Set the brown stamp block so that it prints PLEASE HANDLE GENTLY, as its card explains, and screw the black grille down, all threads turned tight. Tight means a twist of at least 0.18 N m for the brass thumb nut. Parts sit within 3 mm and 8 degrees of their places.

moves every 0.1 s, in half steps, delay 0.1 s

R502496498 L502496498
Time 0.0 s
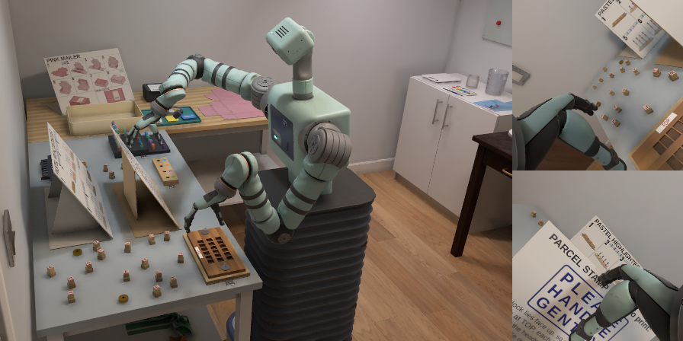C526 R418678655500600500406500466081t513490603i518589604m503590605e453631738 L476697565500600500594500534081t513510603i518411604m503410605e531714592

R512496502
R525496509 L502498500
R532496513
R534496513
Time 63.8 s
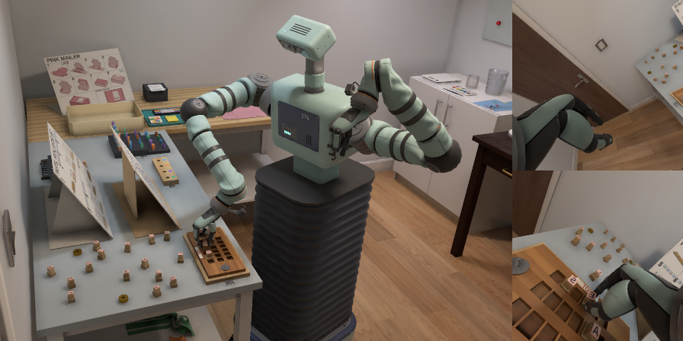C526 R474730590501600495407499463003t513528604i513550605m505537556e459645652 L557624534500600500574500568010t513477605i513444606m506464562e628630556

R501500503
hold
hold
R499468504e503468495
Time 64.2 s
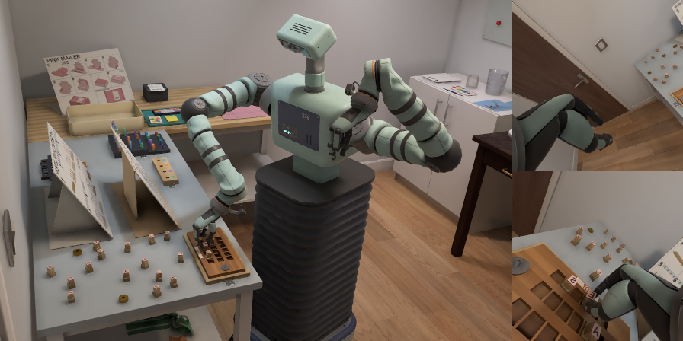C526 R474731590501600495407499463003t513528604i513550605m505537556e460645652 L557624534499600500574500568010t513477605i513444606m506464562e628630556

R498442503504500498500e503442495
R498446496520500492500e510454492
R496464492533500486500e516480487
R497480491532500485500e517498485
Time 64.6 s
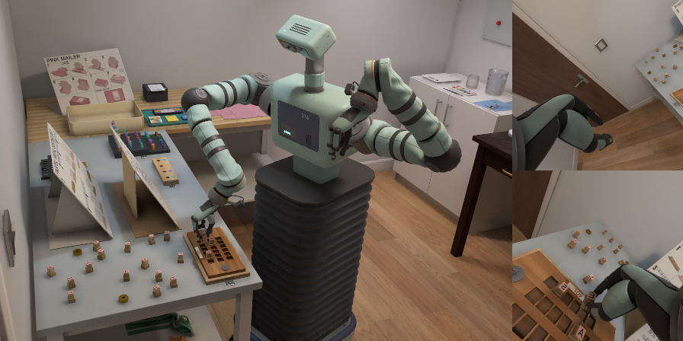C526 R473722590505600505407507463003t512528604i513550605m505537556e461636651 L557624534499600500574500568010t513477605i513444606m506464562e628630556

R499492494524500490500e514510486
R498494499513500495500e508510491
hold
hold
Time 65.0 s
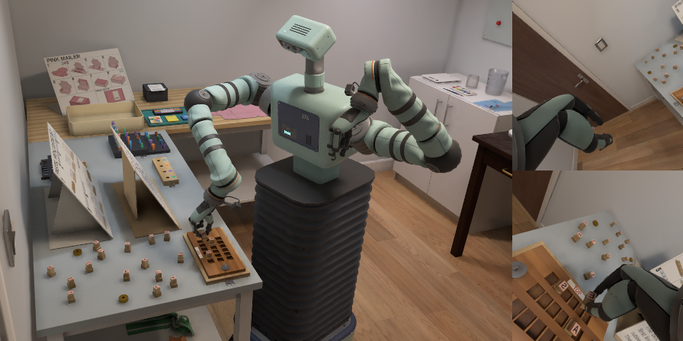C526 R473720589512597521408519465003t512528604i513550605m505537556e463636649 L557624534500600500574500568010t513477605i513444606m506464562e628630556

hold
R501498503t502507499i501495499
hold
hold
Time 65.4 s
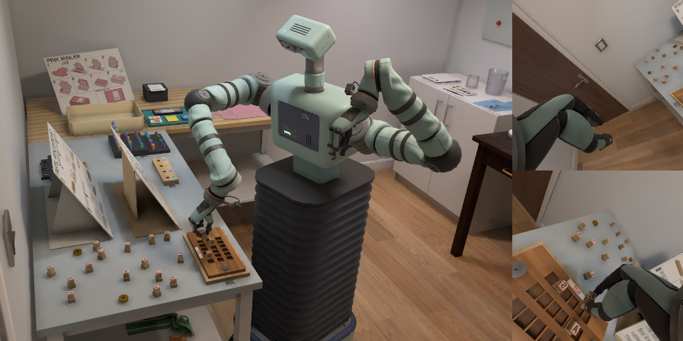C526 R473720589512597521408519465003t513528605i513551605m505537556e463636649 L557624534499600500574500568010t513477605i513444606m506464562e628630556

hold
hold
R500500507489504498500
R501502510476510496500
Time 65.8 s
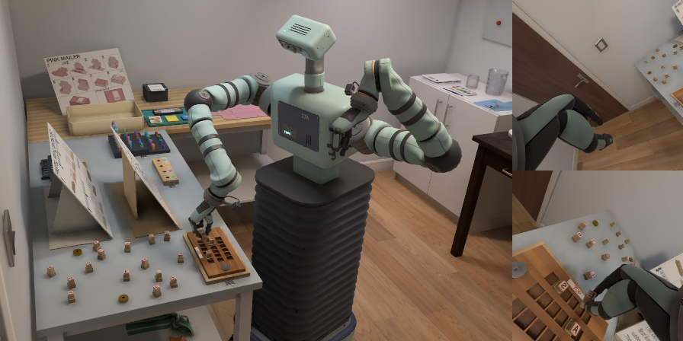C526 R473720589512597519408518465003t514529605i513551606m505537556e463636649 L557624534499600500574500568010t513477605i513444606m506464562e628630556

R499506512468514493500
R498508513468516490500
R499506512472514491500
R500506507477510492500
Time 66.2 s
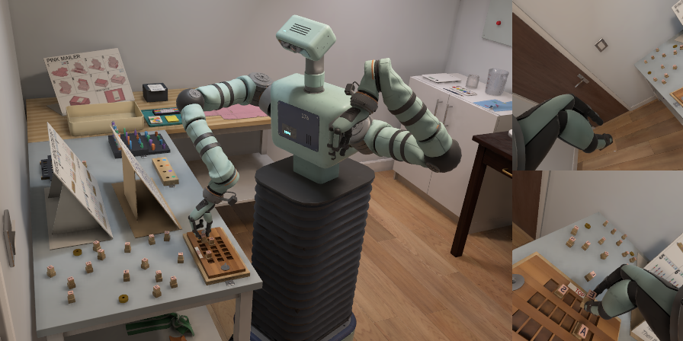C526 R473722590518598496406516471003t514529605i513551606m505537556e456638656 L557624534499600500574500568010t513477605i513444606m506464562e628630556

R501516506
R499526504496502499500
R501526503
R501520503
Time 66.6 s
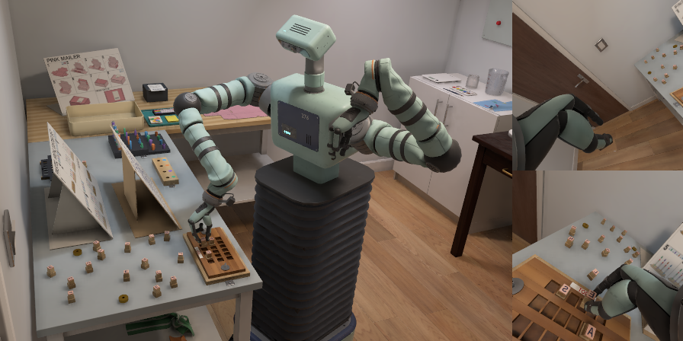C526 R473727591521597487405517473003t514529605i513551606m505537556e453643659 L557624534499600500574500568010t513477605i513444606m506464562e628630556

R501512503
R499506502
R498500499
R498498496t500505498i501493497
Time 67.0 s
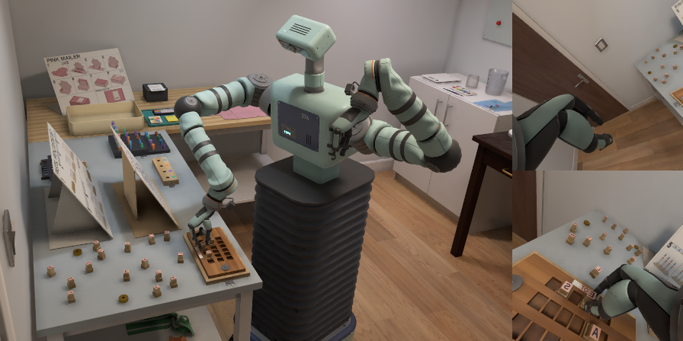C526 R473730590520597487405516473003t514529605i513551606m505537556e454645658 L557624534499600500574500568010t513477605i513444606m506464562e628630556

R498500499489500505500
R501502506480500508500
R503502509476500510500t501507498i500495499e498500503
R503504509476500510500e503494495
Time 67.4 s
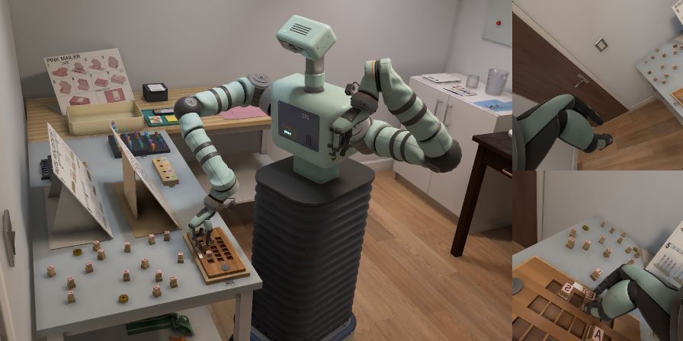C526 R473730590517596478405510472004t513527605i514549605m505537556e453646659 L557624534499600500574500568010t513477605i513444606m506464562e628630556

R505506511477500509500e511486488
R505506511481500507500e528466468
R502506508e527466470
R501504506499500502500e516488484
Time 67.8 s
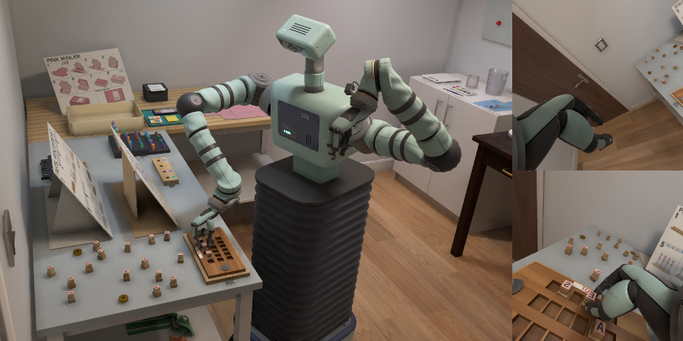C526 R473732591511592463404500471003t513528605i513550605m505537556e456641655 L557624534500600500574500568010t513477605i513444606m506464562e628630556

Re506498494
hold
hold
hold
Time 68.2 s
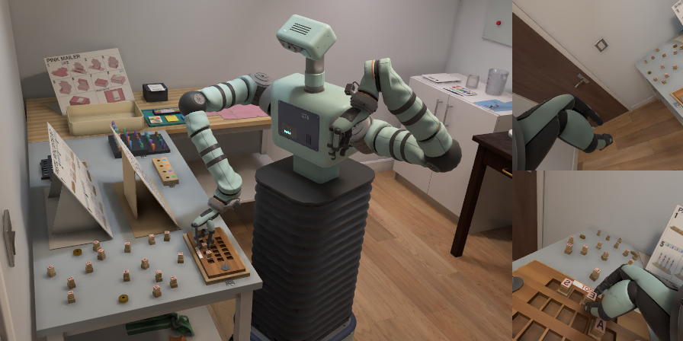C526 R473732591511592463404500471003t513528604i513550605m505537556e458639654 L557624534500600500574500568010t513477605i513444606m506464562e628630556

hold
Rt500503499i500497499
Rt501500500i500499500
Rt500499500i500501500
Rt500498500i500502500
Rt500498500i500502500
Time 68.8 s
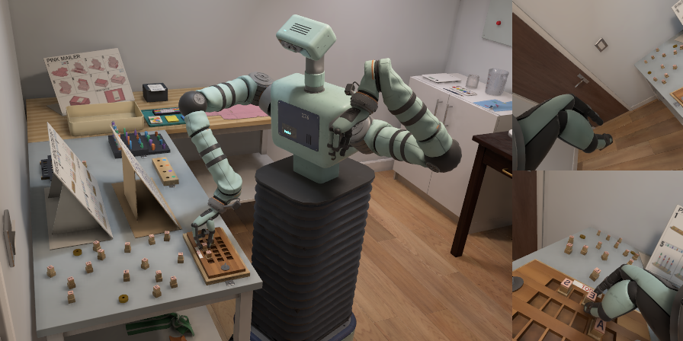C526 R473732591511593464404500471005t513526605i513551606m505537556e458640653 L557624534499600500574500568010t513477605i513444606m506464562e628630556

Rt500497500i500503500
R501498503t500497500
Rt500497500
Rt500497500
hold
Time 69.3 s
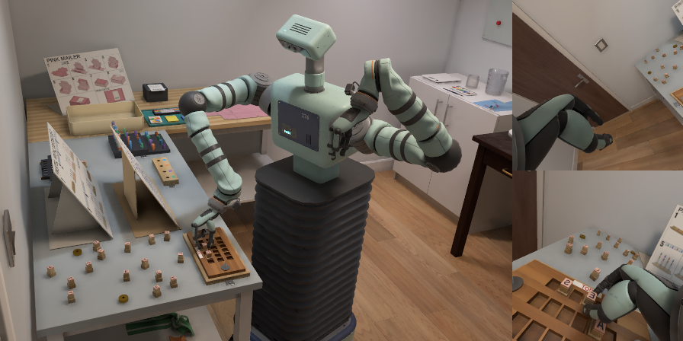C526 R473733592511593464404500471010t513523604i513554606m505537556e458640653 L557624534499600500574500568010t513477605i513444606m506464562e628630556

R501484503
R501460503
R494434501t500501500i500501500m500500502
R486416496m500501503
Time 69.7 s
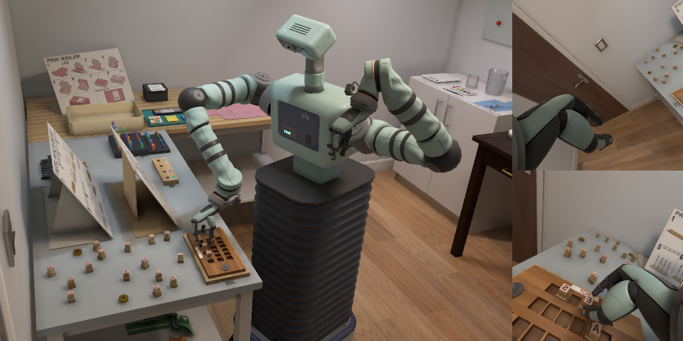C526 R473727592511593464404500471012t513522604i513554606m505537556e458636654 L557624534499600500574500568010t513477605i513444606m506464562e628630556

R477410492m500501503
R467408488t499501500m500501503
R465408488
R469406489
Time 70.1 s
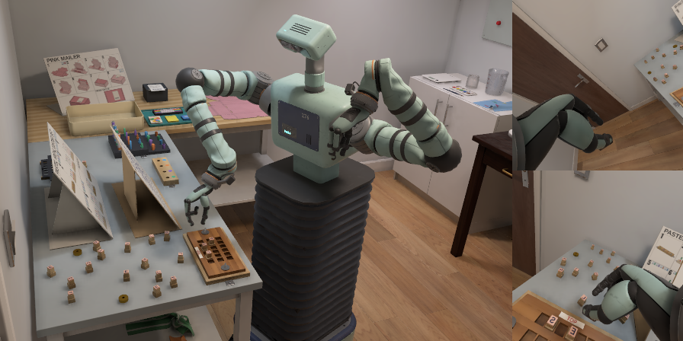C526 R467708589511593463404500471011t513523604i513555606m505538560e455622660 L557624534499600500574500568010t513477605i513444606m506464562e628630556

R478408493m500500501
R487412498
R494422501
R499434502m500499501
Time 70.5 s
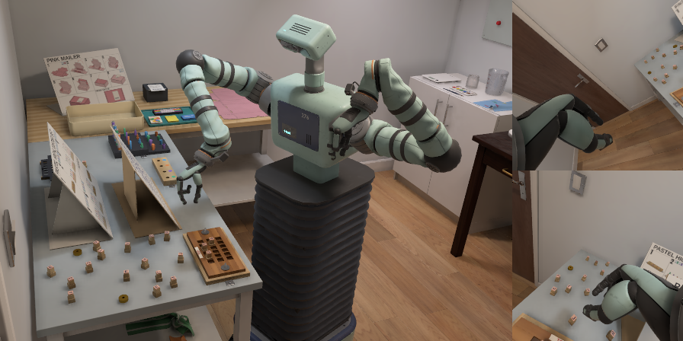C526 R463688587511592463404500471011t512523604i513555606m506538561e455610667 L557624534499600500574500568010t513477605i513444606m506464562e628630556

R502454501
R501478503
Rm500500501
hold
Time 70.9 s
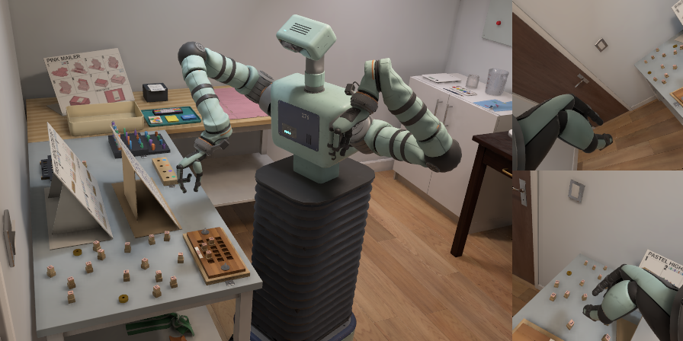C526 R463681587511593464404500471010t512523604i513555606m506537562e456604670 L557624534499600500574500568010t513477605i513444606m506464562e628630556

hold
R498496503
R483492508
R454484515500504500500e478506529
R421476529503506499500e464514550
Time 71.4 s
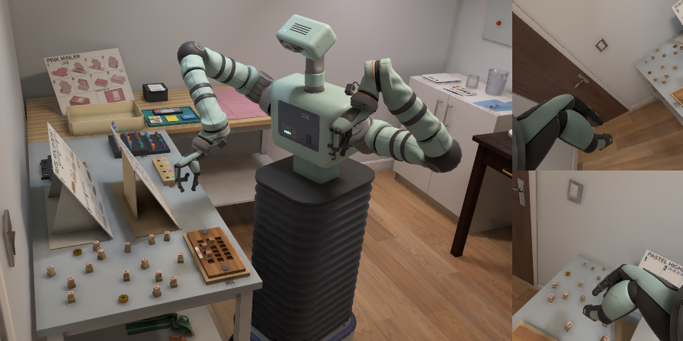C526 R460680588510593464404500471011t512523604i513555606m506537562e455604671 L557624534499600500574500568010t513477605i513444606m506464562e628630556

R388472548506508499500e454520572
R360468572507510500500e449528594
R338468601509512501500e451534616
R324472637512514501500e462536629
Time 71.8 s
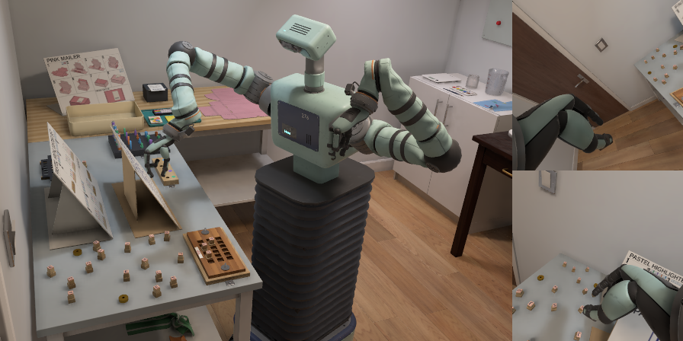C526 R433674600509594467402501478011t512523604i513555606m506537562e446608687 L557624534499600500574500568010t513477605i513444606m506464562e628630556

R321476673515516503500e478534640
R329480708518516502500e496534646
R349480731519514503500e516530648
R375480746521514505500e533524638
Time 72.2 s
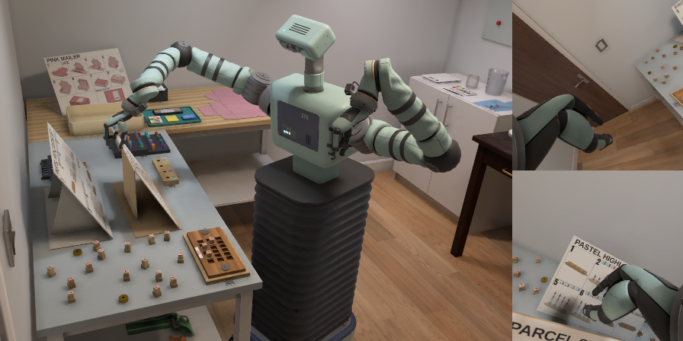C526 R395670641505597477401502490011t512523604i513555606m506537562e441615719 L557624534499600500574500568010t513477605i513444606m506464562e628630556

R407478749522514503500e546518622
R439476734521512502500e553508603
R465474706519510503500e555502583
R485474669518508502500
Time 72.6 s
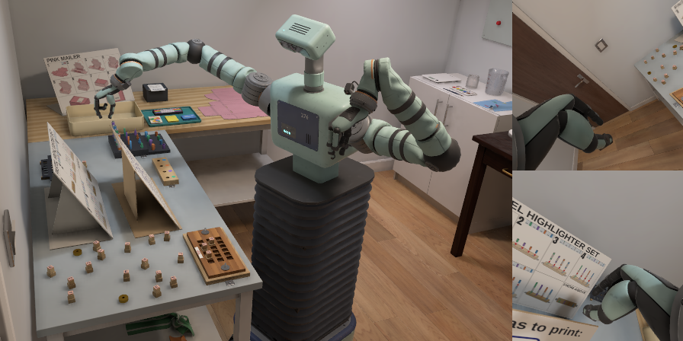C526 R376666694501600491400501499011t512523604i513555606m506537562e451619748 L557623535499600500574500568010t513477605i513444606m506464562e628630556

R496478620513506502500
R500486568509504501500
R502494526
R502496504
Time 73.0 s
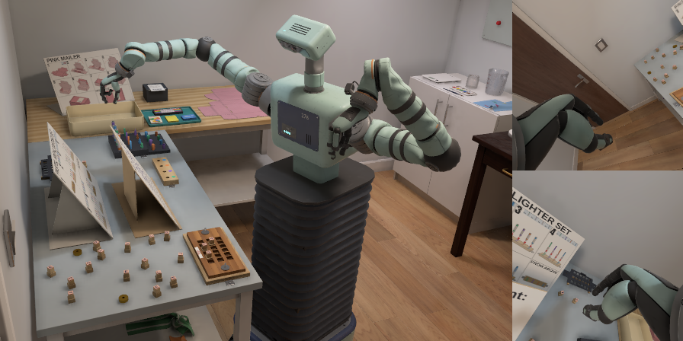C526 R375662717500600499400500503011t512523604i513555606m506537562e460619758 L557624535500600500574500568010t513477605i513444606m506464562e628630556

hold
hold
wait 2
R503496499
R504496498
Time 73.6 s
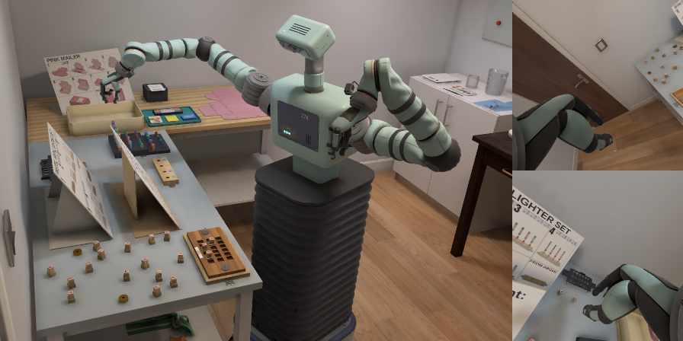C526 R375662717500600500400500503011t512523604i513555606m506537562e460619759 L557624535500600500574500568010t513477605i513444606m506464562e628630556

hold
hold
hold
R503524502
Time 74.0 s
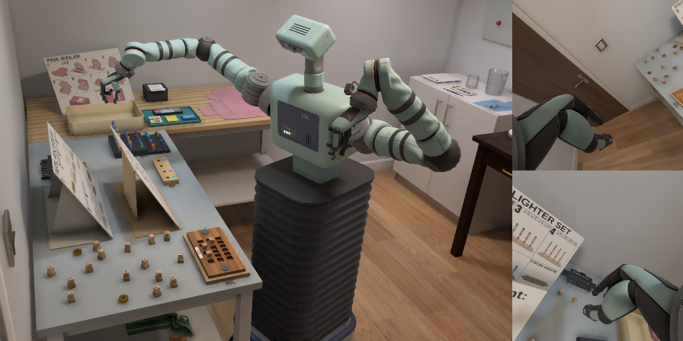C526 R375662717500600500400500503011t512523604i513555606m506537562e460619759 L557624535500600500574500568010t513477605i513444606m506464562e628630556

R503554502
R502580501
R502598501
R503610499
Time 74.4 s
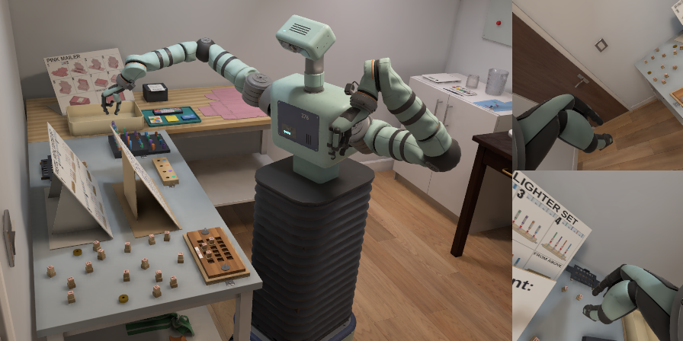C526 R375676717500600500400500503011t512523604i513555606m506537562e459620758 L557624535500600500574500568010t513477605i513444606m506464562e628630556

R506616502
R517612507
R528604512
R536590515
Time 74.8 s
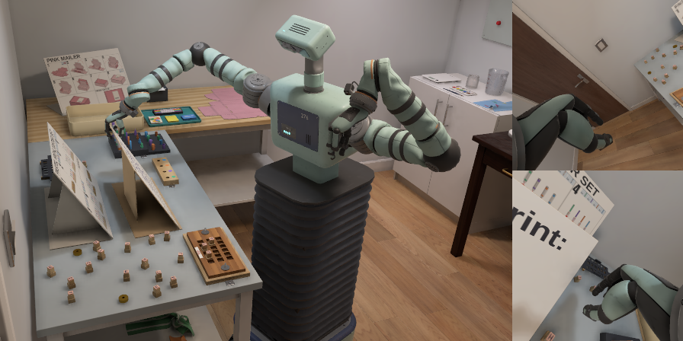C526 R377702717500600500400500503010t512523604i513555606m506537562e455623756 L556624534500600500574500568010t513477605i513444606m506464562e628630556

R536576515
R530562513
R524550511
R517538507
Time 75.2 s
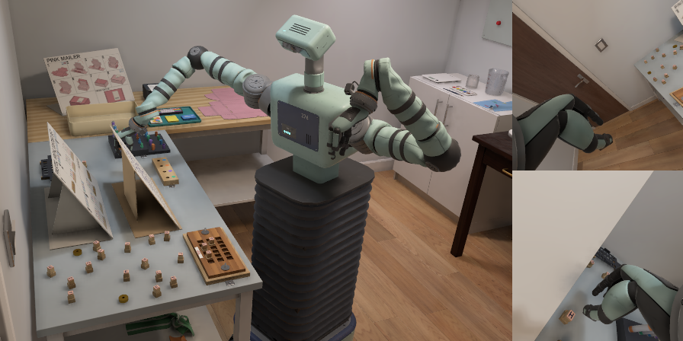C526 R384718720500600500400500503011t512523604i513555606m506537562e453627755 L557624535500600500574500568010t513477605i513444606m506464562e628630556

R509528504
R506514502
hold
R502496501
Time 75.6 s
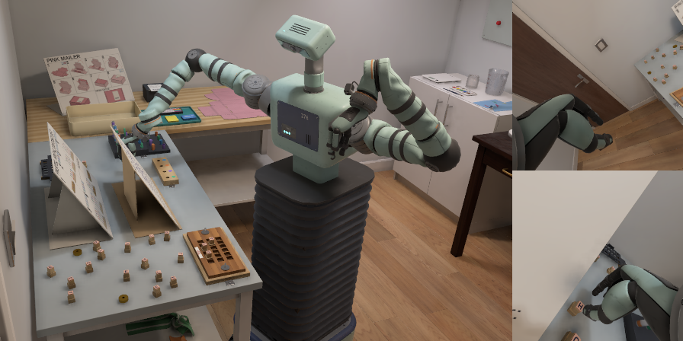C526 R386724721500600500400500503010t512523604i513555606m506537562e452629754 L557624535500600500574500568010t513477605i513444606m506464562e628630556

hold
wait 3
R502522501
R503546502
R503546502
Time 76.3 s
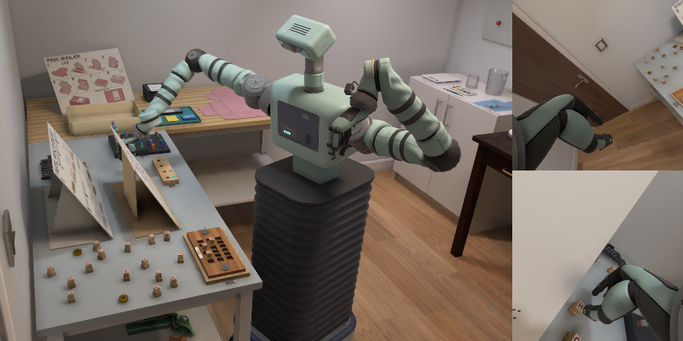C526 R386726721500600500400500503010t512523604i513555606m506537562e451630753 L557624535500600500574500568010t513477605i513444606m506464562e628630556

R502534501
R502516501
R502502501
hold
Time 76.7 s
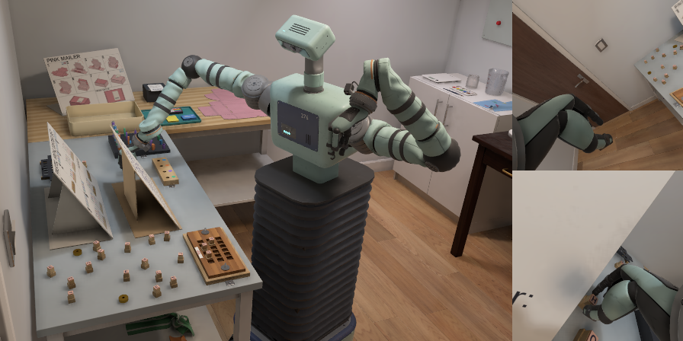C526 R386734721500600500400500503010t512523604i513555606m506537562e449635750 L556624535500600500574500568010t513477605i513444606m506464562e628630556

hold
hold
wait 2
Rt500505500i500494500
hold
